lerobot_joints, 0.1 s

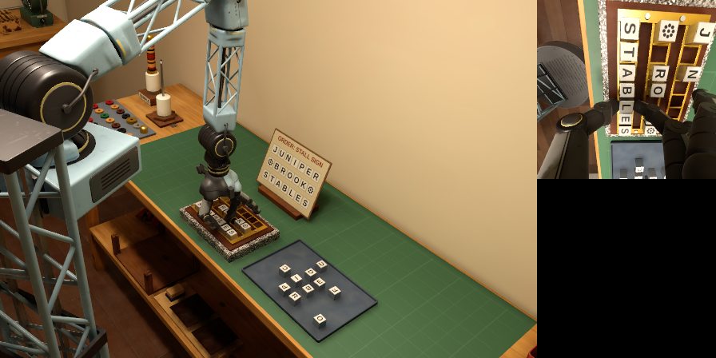R joints 12 66 2 119 21 -8 -7, 541 -93 71, 4 -3 -100, 90 -43 4, 20, tips 0 -23 176, 30 111 168, 0 20 178, -30 111 168. Torso joints 855. Camera -579 -743 1094, 76 34 -56, 44 -90 5
{"j1.pos": 12.2, "j2.pos": 65.8, "j3.pos": 1.9, "j4.pos": 118.9, "j5.pos": 21.1, "j6.pos": -7.7, "j7.pos": -7.2, "grip.pos": 13, "thumb_x.pos": 0.0, "thumb_y.pos": -23.3, "thumb_z.pos": 175.7, "index_x.pos": 30.3, "index_y.pos": 110.8, "index_z.pos": 167.9, "middle_x.pos": 0.0, "middle_y.pos": 20.4, "middle_z.pos": 178.2, "ring_x.pos": -30.3, "ring_y.pos": 111.4, "ring_z.pos": 167.6, "t1.pos": 855.3}

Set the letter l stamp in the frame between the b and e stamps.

{"j1.pos": 12.3, "j2.pos": 66.2, "j3.pos": 2.0, "j4.pos": 118.7, "j5.pos": 21.0, "j6.pos": -7.9, "j7.pos": -7.3, "grip.pos": 4, "thumb_x.pos": 0.0, "thumb_y.pos": -20.3, "thumb_z.pos": 174.9, "index_x.pos": 30.3, "index_y.pos": 110.7, "index_z.pos": 167.9, "middle_x.pos": 0.0, "middle_y.pos": 16.1, "middle_z.pos": 176.3, "ring_x.pos": -30.3, "ring_y.pos": 111.2, "ring_z.pos": 167.7, "t1.pos": 855.4}
